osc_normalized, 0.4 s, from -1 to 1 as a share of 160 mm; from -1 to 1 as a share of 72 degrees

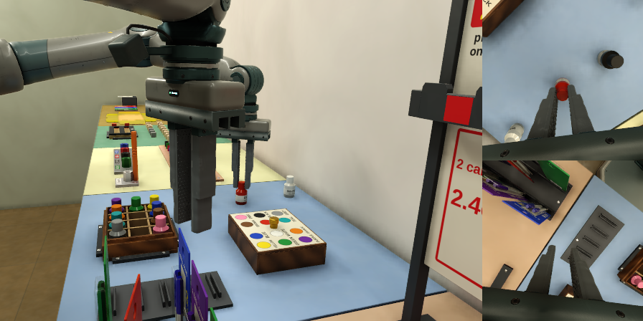R 525 -271 168, 0 0 -100, -50 87 0, 26. L 705 187 56, 0 0 -100, -90 44 0, 18. Base. Camera 476 -702 353, 24 94 -25, 97 -24 3

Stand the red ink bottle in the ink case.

[0.000, 0.000, 0.000, 0.000, 0.000, 0.000, 0.60, -0.101, -0.071, 0.336, 0.001, 0.001, 0.058, 1.00, 0.000, 0.000, 0.000]
